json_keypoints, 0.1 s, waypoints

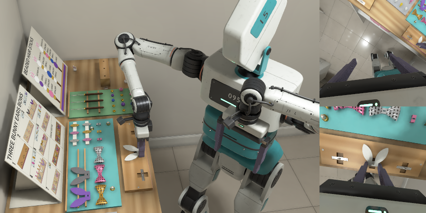R 290 -310 28, 0 0 -100, -66 -75 0, 39. L 347 136 358, 0 0 -100, 0 -100 0, 128. Base. Camera 1140 437 1235, -60 -47 -65, -64 77 4
{"right": {"points": [290.6, -310.2, 148.1, 309.7, -288.3, 28.0, 271.1, -332.7, 28.2]}, "left": {"points": [346.9, 136.3, 478.2, 346.8, 62.2, 358.2, 346.9, 210.2, 358.2]}, "base": [0.0, 0.0, 0.000]}

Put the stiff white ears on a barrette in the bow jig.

{"right": {"points": [290.4, -310.4, 147.3, 313.4, -284.4, 27.2, 267.2, -336.7, 27.3]}, "left": {"points": [347.0, 136.1, 478.2, 347.0, 62.1, 358.2, 347.0, 210.1, 358.2]}, "base": [0.1, 0.0, 0.000]}
